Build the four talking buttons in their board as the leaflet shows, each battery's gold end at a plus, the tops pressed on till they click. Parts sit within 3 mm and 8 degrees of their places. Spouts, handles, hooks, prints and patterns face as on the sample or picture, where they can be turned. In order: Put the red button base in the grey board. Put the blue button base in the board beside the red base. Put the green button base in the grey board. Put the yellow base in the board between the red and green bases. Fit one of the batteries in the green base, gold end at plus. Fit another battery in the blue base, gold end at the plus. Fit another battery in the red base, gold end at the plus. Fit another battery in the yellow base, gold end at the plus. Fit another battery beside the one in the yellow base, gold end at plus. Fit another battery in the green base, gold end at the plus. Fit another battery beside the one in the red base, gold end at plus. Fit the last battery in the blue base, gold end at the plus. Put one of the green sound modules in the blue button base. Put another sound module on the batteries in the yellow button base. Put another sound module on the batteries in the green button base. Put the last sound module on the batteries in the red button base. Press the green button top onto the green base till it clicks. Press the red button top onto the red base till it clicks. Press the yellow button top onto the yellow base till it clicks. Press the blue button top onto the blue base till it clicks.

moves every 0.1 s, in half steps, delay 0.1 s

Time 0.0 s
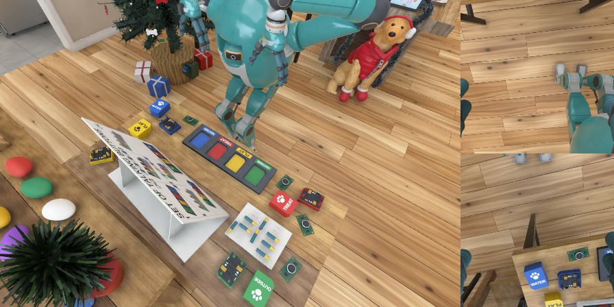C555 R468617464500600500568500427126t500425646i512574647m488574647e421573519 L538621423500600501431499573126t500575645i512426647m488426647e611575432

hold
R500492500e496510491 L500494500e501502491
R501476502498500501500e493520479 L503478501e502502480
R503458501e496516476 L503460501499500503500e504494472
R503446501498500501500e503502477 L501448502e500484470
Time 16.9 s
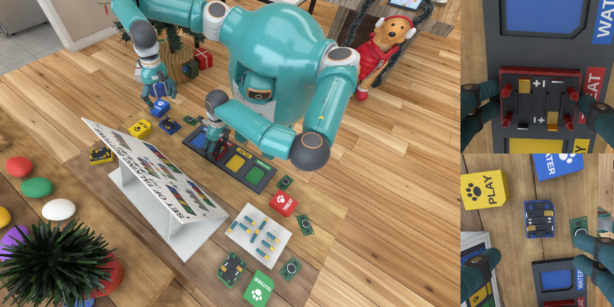C555 R442652406500600500567500574071t500455646i512544647m488544647e412592473 L496671374500600500562500579078t500550646i512455647m488455646e550606323

R500578500 L500460496t500501500
R500552500 L504450483
R500532500 L509446464t500494500i500504500m500504500
R500514500 L516440430i500503500m500503500
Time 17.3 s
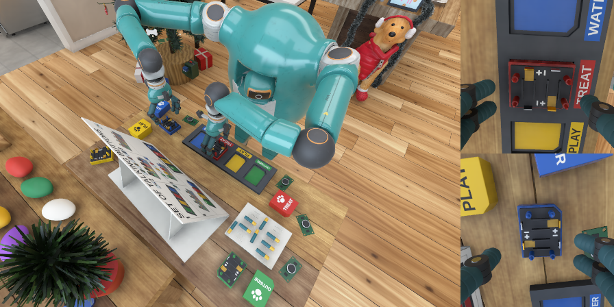C555 R442664406500600500567500575071t500455646i512544647m488544647e412598473 L496663372500600500562500579082t500551646i512451647m488451646e553599321

L523436399t500496500m500503500
L527432384t500498500i500502500m500502500
L527436384t500493500i500506500m500506500
L526462387497500499500t500501500i500501500m500502500e567474489
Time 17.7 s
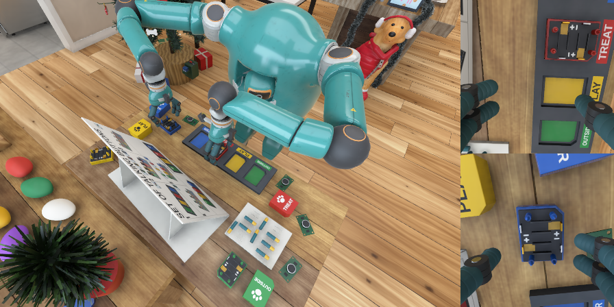C555 R442665406500600500567500575071t500455646i512544647m488544647e412598473 L501649350500600501562500579073t500545646i512455647m488455646e570592316

Re500492500 L528488386t500501500i500501500
R500500500 L528500386i500499500
L528502386m500499500
L528504386
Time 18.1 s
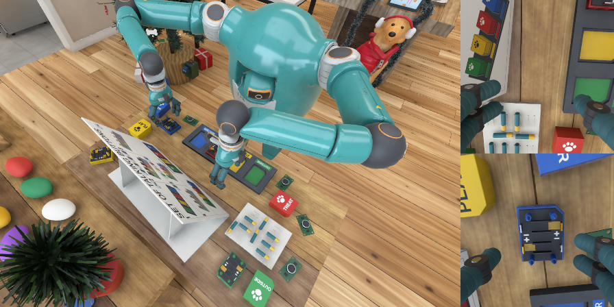C555 R442665406500600500567500575071t500455646i512544647m488544647e412597473 L507645323500600500562500579071t500545646i512457647m488457646e582591315

L528502386
L526500387
L529502388
L529502388
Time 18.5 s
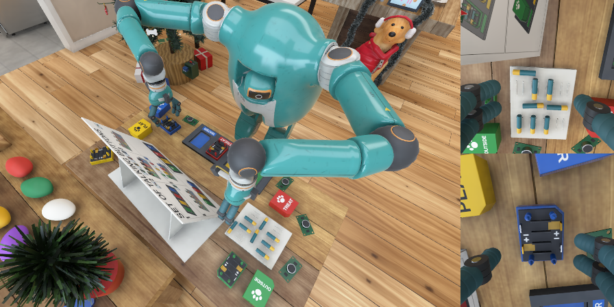C555 R442665406500600500567500575071t500455646i512544647m488544647e412597473 L512645301500600501562499579071t500545646i512457647m488457646e586592315

L527502393
L519502421
L511502450497500499500
L506500478
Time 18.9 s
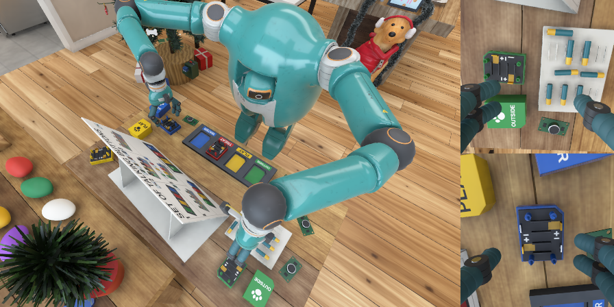C555 R442665406500600500567500575071t500455646i512544647m488544647e412597473 L516645281500600501562500579071t500545646i512457647m488457646e583593315

hold
L500500500
hold
hold
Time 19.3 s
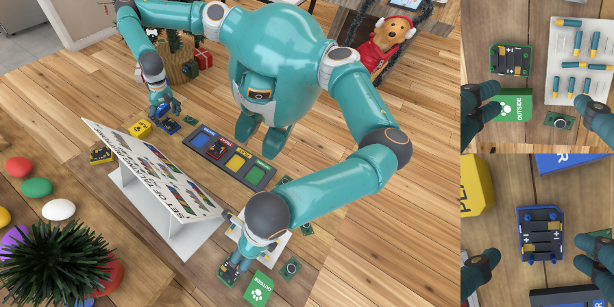C555 R442665406500600500567500575071t500455646i512544647m488544647e412597473 L517645280500600500562500579071t500545646i512457647m488457646e583593315

hold
L498500501
hold
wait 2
R502512504
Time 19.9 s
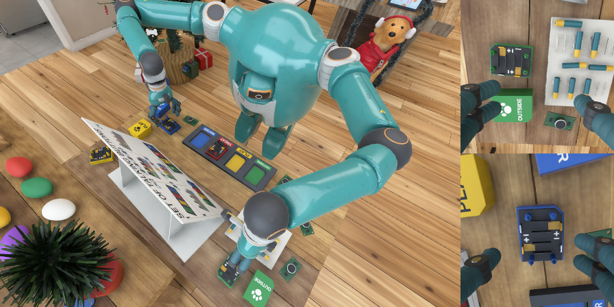C555 R442665406500600500567500575071t500455646i512544647m488544647e412597473 L517645280500600500562500579071t500545646i512457647m488457646e583593315

R503524507
R503532507
R501536502t500503500i500497500m500497500
R500532500t500504500
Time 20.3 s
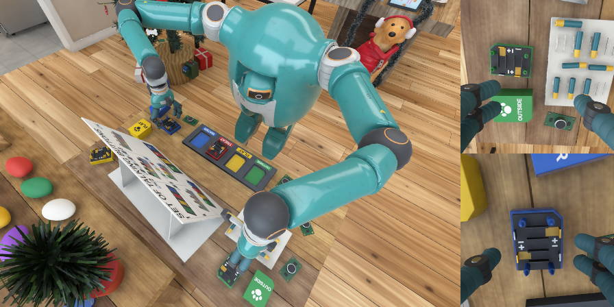C555 R443672407500600500567500575071t500456646i512543647m488543647e411600473 L517645280500600500562500579071t500545646i512457647m488457646e583593315

R500524500t500503500i500497500m500497500
R500516500t500505500i500495500m500495500
R500510500t500505500i500495500m500495500
Rt500505500i500495500m500495500
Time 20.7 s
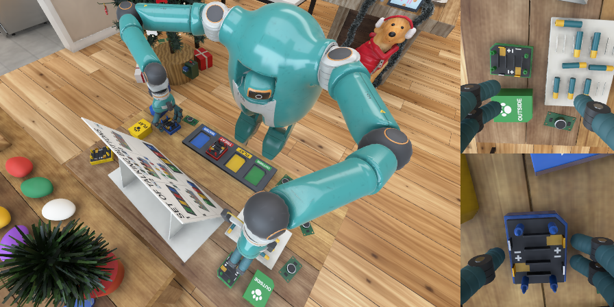C555 R443676407500600500567500575060t500461646i512538647m488538647e411602473 L517645280500600500562500579071t500545646i512457647m488457646e583593315

Rt500505500i500495500m500495500
Rt500505500i500495500m500495500
Rt500502500i500499500m500499500
Rt500507498i500495499m500495499
R500494500t500513497i500491498m500491498
R502484499500502500500t500514497i500490498m500490498
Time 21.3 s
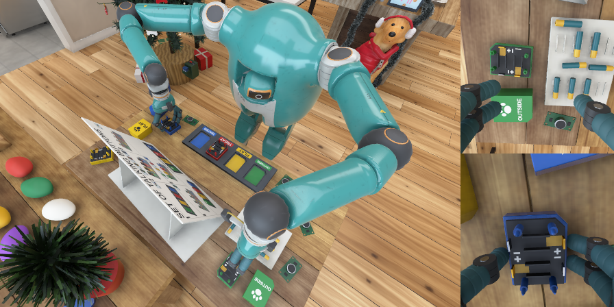C555 R443676407500600500567500575054t500465645i512535647m488535647e411602473 L517645280500600500562500579071t500545646i512457647m488457646e583593315

R509472496500512500500t500514497i500489498m500489498
R521462489502526499500
R545452477502550499500
R562448467500574500500t500514497 L500500500
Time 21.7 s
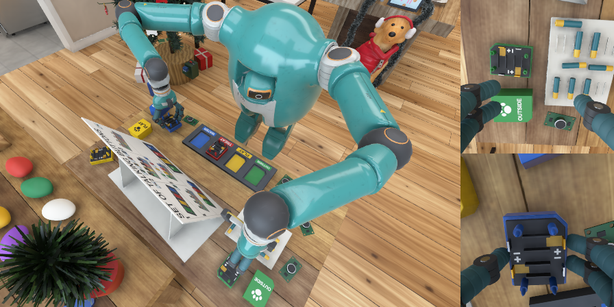C555 R450666403500600500585500553053t500465645i512535646m488535646e411600468 L517645280500600500562500579071t500545646i512457647m488457646e583593315

R570456464500584500500e503498425
R571468464502586499500e508500416
R571484464501586497500e514508414
R571496462499586498500
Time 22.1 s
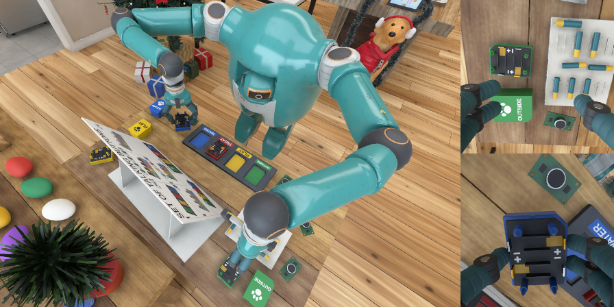C555 R463660396500600500600500500053t500465645i512535646m488535646e413601451 L517645280500600500562500579071t500545646i512457647m488457646e583593315

R571506464500588500500
R568510465500584500500
R552516474499564498500
R532516482499540498500
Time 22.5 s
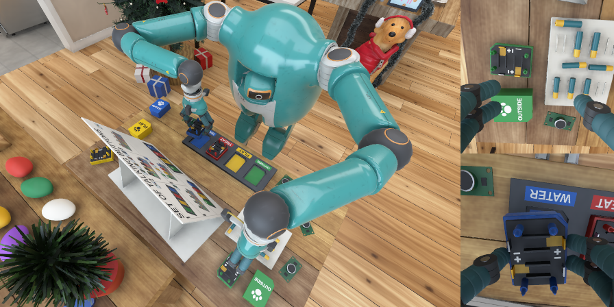C555 R477663389500600500584500445053t500465645i512535646m488535646e418605434 L517645280500600500562500579071t500545646i512457647m488457646e583593315

R514510492499518498500
hold
hold
R500500500500500500500
hold
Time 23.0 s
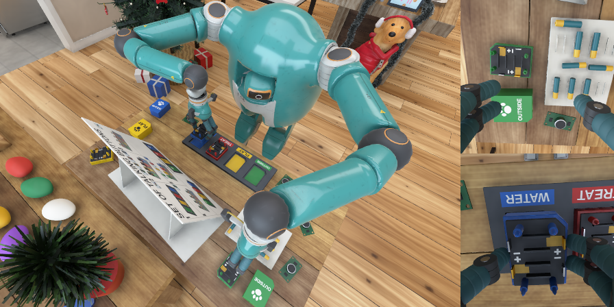C555 R479664388500600500579500439053t500465645i512535646m488535646e419607432 L517645280500600500562500579071t500545646i512457647m488457646e583593315

R498500501
R492502501
R487508499
R487520499
R491530499
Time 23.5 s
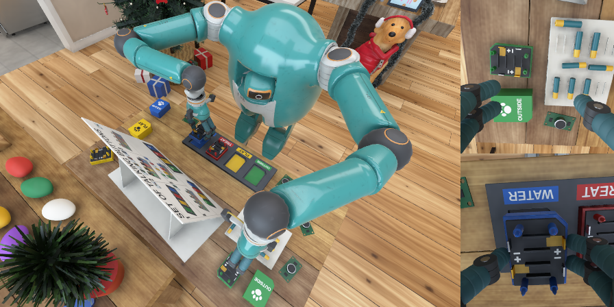C555 R477666388500600500579500439053t500465645i512535646m488535646e418608434 L517645280500600500562500579071t500545646i512457647m488457646e583593315

R496534500
R498530501
R500522500
R500516500
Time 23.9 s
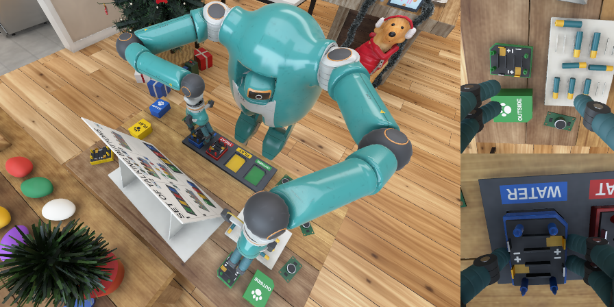C555 R476673388500600500579500439053t500465645i512535646m488535646e418611435 L517645280500600500562500579071t500545646i512457647m488457646e583593315

R500512500
R500510500
R502506499
hold
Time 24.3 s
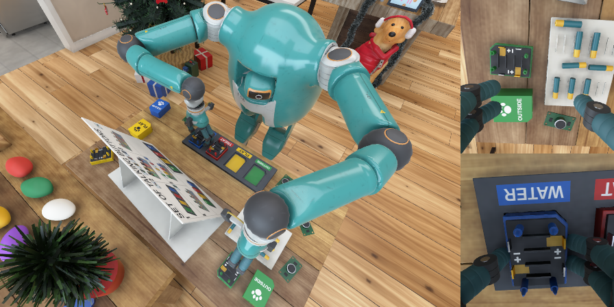C555 R476674388500600500579500439053t500465645i512535646m488535646e419612435 L517645280500600500562500579071t500545646i512457647m488457646e583593315

R500504500
hold
Rt500511498i500492499m500492499 L500500500500498500500t500504500i500495500m500495500
R500502500t500504500i500497500m500497500 L497500499500488500500t500509500i500490500m500490500
R500500500t500499500i500501500m500501500 L497500497500474500500
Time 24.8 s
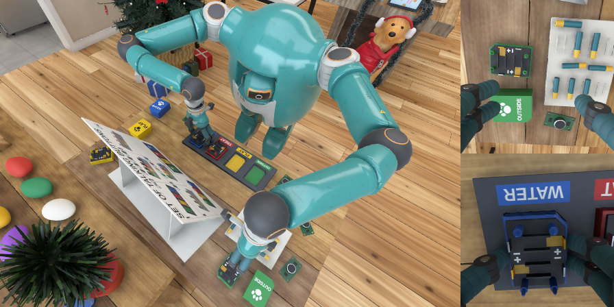C555 R476674388500600500579500439054t500465645i512535646m488535646e419612435 L516645280500600500559500581079t500549646i512452647m488452647e583593315

R500498500t500498500i500502500m500502500 L493500494500450500500
R500496500t500497500i500503500m500503500 L492500492500426500500m500498500e487492501
R500490500t500496500i500504500m500504500 L491500493500416500500
R500484500t500496500 L491498493500414500500
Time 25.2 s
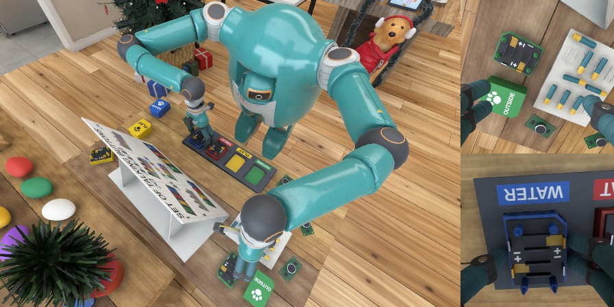C555 R476673388500600500579500439060t500461645i512538647m488538647e419612435 L515645278500600500514500599089t500554646i512447647m488447647e580592315

R500474500 L490500496500414500500
R496462502500498500500 L491500493500414500500
R483452501500492500500 L491500493500416500500
R461446499500486500500t500496500i500504500m500504500 L491500493500416500500
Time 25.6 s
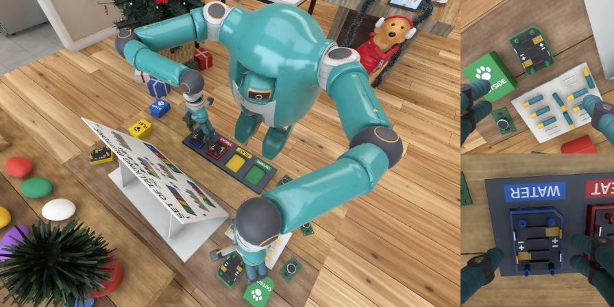C555 R474665388500600500581500441064t500459645i512540647m488540647e418607436 L513645277500600500452500588090t500554646i512447647m488447647e577592315

R423438498501474502500t500488500i500512500m500512500 L489502494500414500500
R391436498501462502500t500488500i500512500m500512500 L491502493500414500500
R377440495500458500500e482454575 L491500493500414500500
R375450496500456500500e488460566 L491500493500414500500
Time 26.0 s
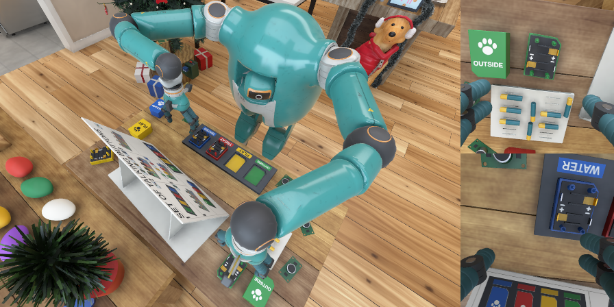C555 R453652387500600500593500462087t500447645i512552647m488552647e413597450 L511645276500600500409500541090t500554646i512447647m488447647e574592316

R377472495500454500500 L491500493500416500500
R377492495501454502500 L491506493502416499500
R375500496499456503500 L491516493500414500500
R377502495499456503500 L491534493499414498500
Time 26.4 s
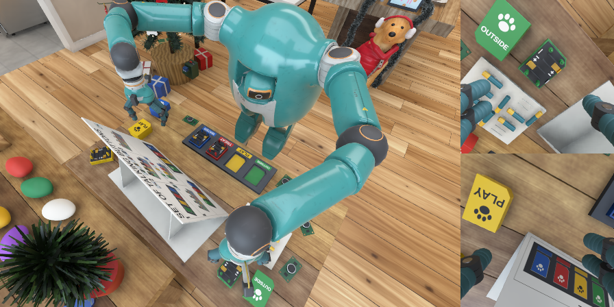C555 R426648387500600500600500494089t500446645i512553647m488553647e412595460 L508647274500600500402500479090t500554646i512447647m488447647e571593316

R377502495501456502500 L491566495499414498500
R383500495501456502500 L491590495500418500500
R412500496498466501500 L496580495500438500500
R446500496498480501500 L498550496500462500500
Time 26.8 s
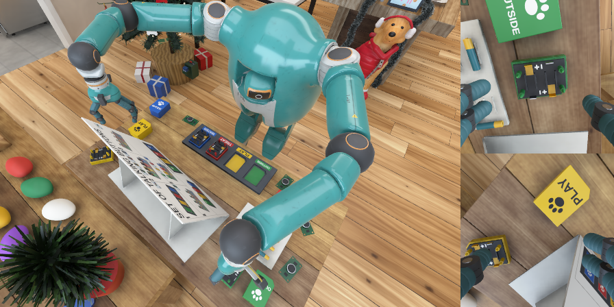C555 R402648387501600500597499524090t500446645i512553647m488553647e412596460 L507662273500600500429500429090t500554646i512447647m488447647e568601316

R476500499499490503500 L499520498500482500500
hold
L500500500
hold
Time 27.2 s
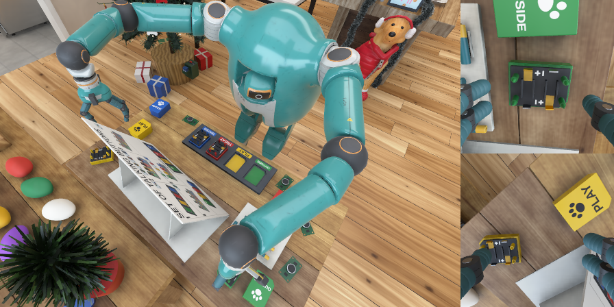C555 R399648386500600500596500528090t500446645i512553647m488553647e412596460 L506665273500600500435500424090t500554646i512447647m488447647e567602317

L500502500
L497510499
L497520497
L497528497
L497530499t500497500i500504500m500503500
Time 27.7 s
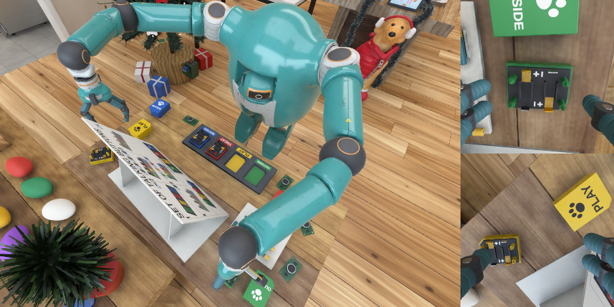C555 R399648387500600500596500528090t500446645i512553647m488553647e412596460 L506668272500600500435500424090t500554646i512447647m488447647e565604317

L498526501t500495500i500502500
R500500500 L500520500t500496500i500502500m500503500
L500514500t500497500i500505500m500505500
L500508500m500505500
